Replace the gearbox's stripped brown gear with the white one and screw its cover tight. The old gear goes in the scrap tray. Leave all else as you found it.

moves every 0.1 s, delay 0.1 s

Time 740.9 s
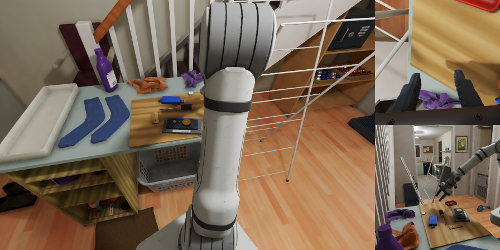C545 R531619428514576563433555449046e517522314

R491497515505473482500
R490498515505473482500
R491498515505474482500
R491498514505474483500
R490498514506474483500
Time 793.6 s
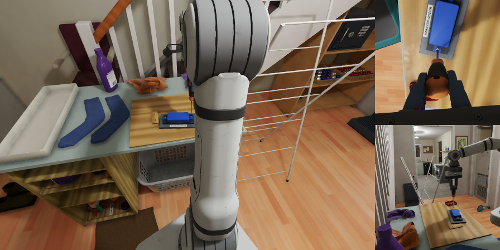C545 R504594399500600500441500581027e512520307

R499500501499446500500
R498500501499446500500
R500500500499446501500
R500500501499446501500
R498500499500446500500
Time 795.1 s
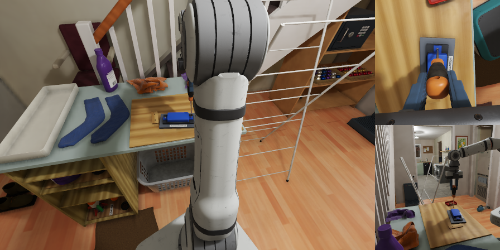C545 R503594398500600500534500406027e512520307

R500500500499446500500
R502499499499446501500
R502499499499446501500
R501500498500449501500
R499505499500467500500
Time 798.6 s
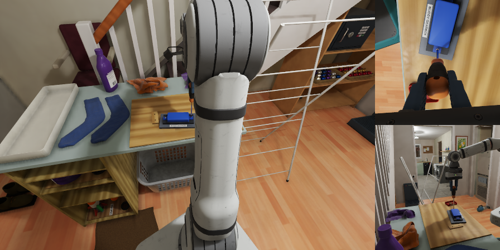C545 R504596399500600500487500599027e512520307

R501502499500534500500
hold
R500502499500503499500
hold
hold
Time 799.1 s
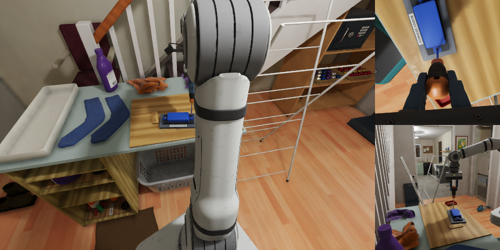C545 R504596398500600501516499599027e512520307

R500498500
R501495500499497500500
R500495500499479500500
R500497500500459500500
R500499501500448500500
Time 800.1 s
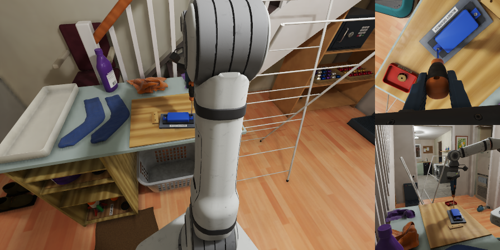C545 R504594399501600500410500544027e512520308

R499500501499446501500
R499499501499446501500
R498500500499446500500
R498500498500445500500
R498499498500445500500
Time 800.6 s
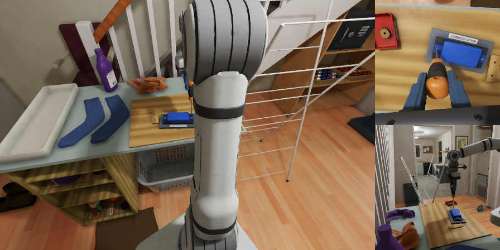C545 R503594399501600500414501449027e512520308

R500499500499446501500
R500500500499446501500
R498501499499446500500
R498500497500446500500
R499500499499446500500
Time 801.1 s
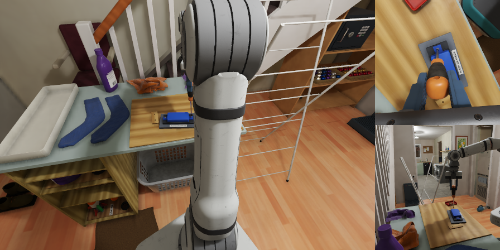C545 R503594398501600500505500400027e512520307

R502499499499446501500
R501499499499446501500
R501500497500446501500
R500500497500445500500
R500500499499445500500
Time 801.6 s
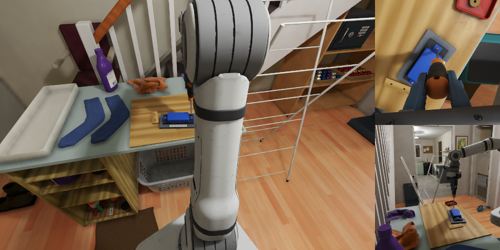C545 R503594398500600500581500441027e512520306

R500500500499449500500
R502504500500468501500
R502507500500492501500
R500506501500520500500
R498503501500541499500
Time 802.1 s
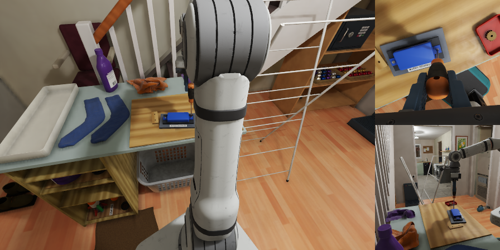C545 R503596398500600500596500473027e512520307

R498503500501552499500
R499503500501555500500
R499503501501555500500
R500503502500555500500
R500503503500556500500
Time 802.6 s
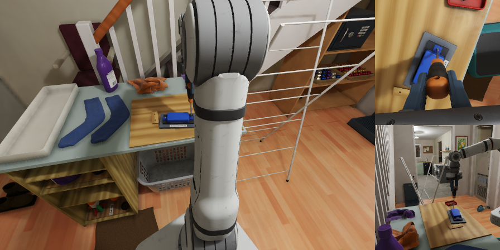C545 R503596398500600500534500406027e512520307

R501503501501556500500
R500503501501555499500
R501503502500555499500
R501503502500555499500
R501503502500555499500
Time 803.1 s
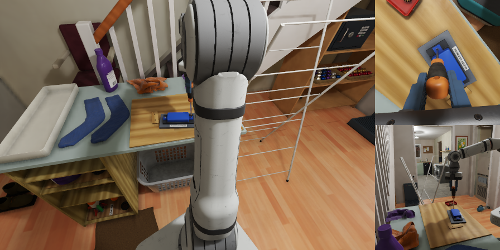C545 R503596399500600500440500420027e512520308

R502503500501555499500
R502503500501556499500
R502503500501556499500
R502503500500555499500
R502503500500555499500
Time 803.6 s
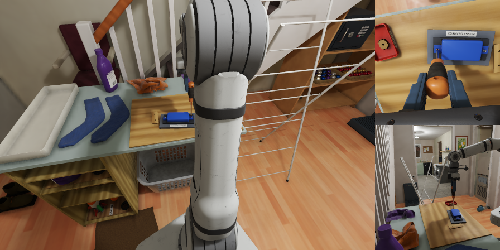C545 R504596399500600501400500506027e512520308

R502503500500555499500
R502503499500555499500
R502503499500555499500
R501503497501556499500
R501503498500556499500
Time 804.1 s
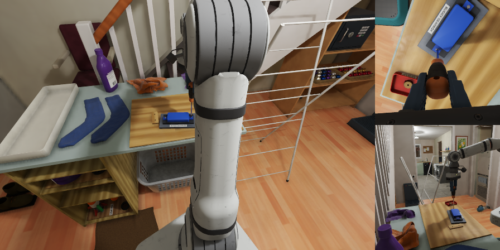C545 R504596399500600501450499587027e512520308

R502503498500555500500
R501503498500551500500
R499503498500533499500
R499503500499514499500
hold
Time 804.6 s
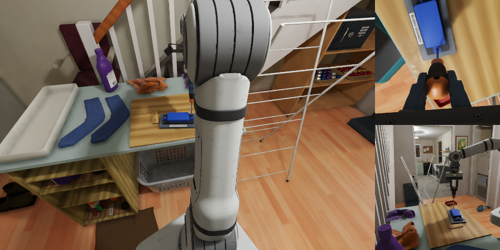C545 R504596398501600501516499599027e512520307

R501503500
R500502499
R500499499
R501495498500497500500
R500495500499478500500
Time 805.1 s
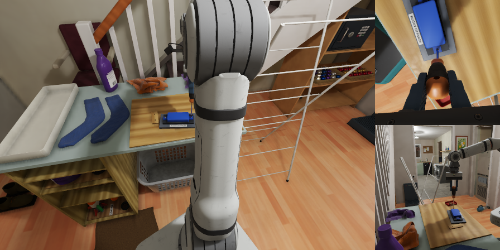C545 R505595398500600501515499599027e512520306

R500497501499458500500
R499500503499448500500
R501499502499447501500
R501499502499446501500
R500501502499446501500
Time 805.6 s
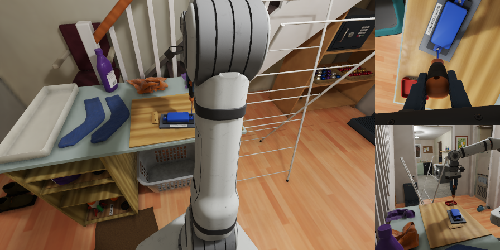C545 R505594399500600500434500575027e512520308

R498500501499446500500
R498500499500446500500
R500500499500446501500
R499500500499446501500
R498500501499446500500
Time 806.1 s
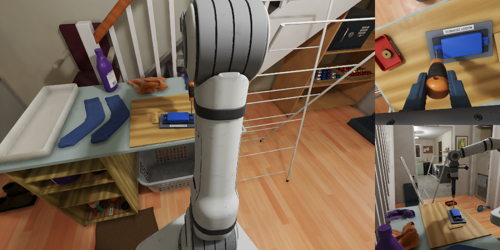C545 R504594399500600500401500486027e512520308

R498500501499445500500
R498499500499445500500
R498500499499446500500
R499500498500446501500
R500499497500446501500
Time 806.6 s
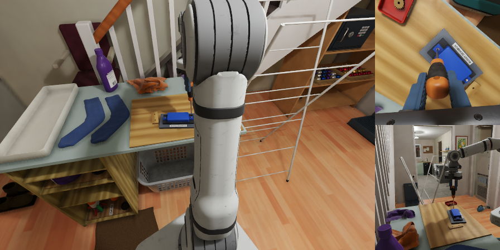C545 R503594399501600500457500410027e512520308

R499499499499446500500
R499500499499446500500
R501500499499446501500
R501499498499446501500
R500500498500446500500
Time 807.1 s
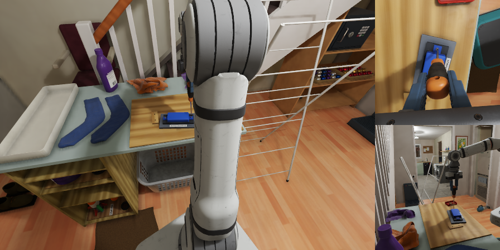C545 R503594398500600500551500414027e512520307

R500500498500445500500
R502499499499445501500
R502500500499449501500
R500504499500468500500
R500507499500492500500
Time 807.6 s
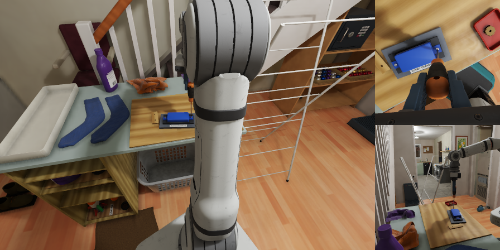C545 R503595398501600501599499485027e512520307

R500506500500520500500
R499503501500541500500
R499503501500552500500
R500503502500555500500
R500503501501556500500
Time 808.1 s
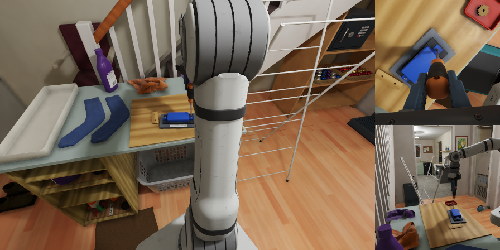C545 R503596398500600500567500426027e512520307

R499503501501555499500
R500503502500555499500
R500503502500555499500
R500503503500556499500
R501503501501555499500
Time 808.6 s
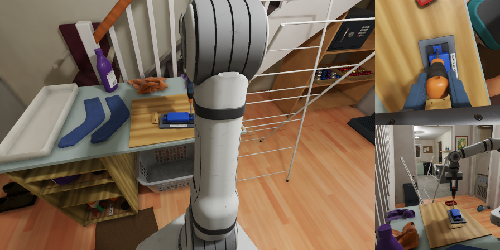C545 R503596399500600500466500406027e512520308

R501503501501555499500
R501503501501555499500
R502503502500555499500
R503503501500555500500
R503503499501556500500
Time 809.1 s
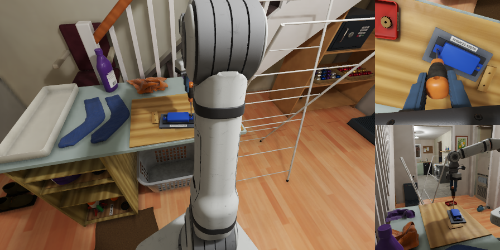C545 R504596399500600500406500467027e512520309

R502503499501556499500
R502503499500555499500
R502503501499555499500
R501503499500556499500
R501503498500556499500
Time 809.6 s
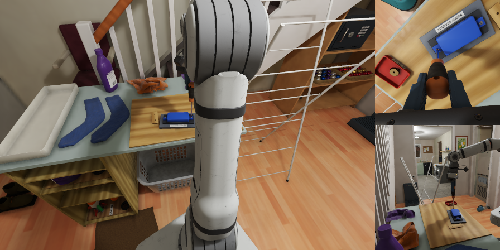C545 R504596399500600500421500561027e512520308

R501503498500555499500
R502503498500555500500
R501503498500555500500
R500503498500552499500
R499503499499534499500
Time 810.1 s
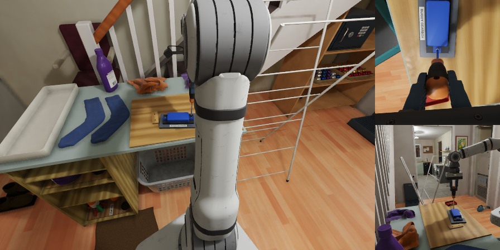C545 R504596398500600501505499600027e512520307

R500503500
hold
hold
R500499499
R500495498500497500500
R500495499500479500500
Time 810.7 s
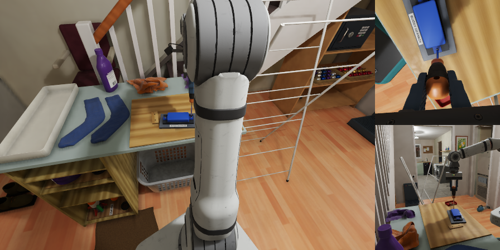C545 R504596398501600500516500599027e512520307

R502497501499459501500
R502500503499448501500
R499500502499446500500
R498499500500446500500
R498499502499446500500
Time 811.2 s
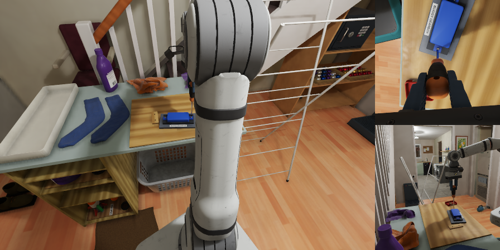C545 R504594399501600500441500581027e512520307

R501500502499446501500
R500500502499446501500
R498500500499446500500
R497500500499446500500
R497500500499446500500
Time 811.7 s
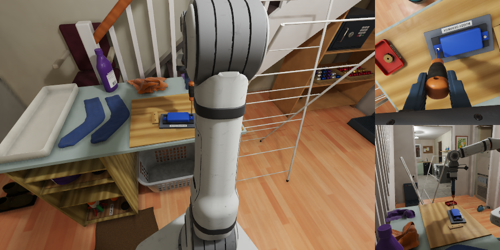C545 R504594399501600500400501496027e512520308

R499500500499445501500
R500499498500445501500
R500500498500446501500
R499499498500446500500
R498500500499446500500
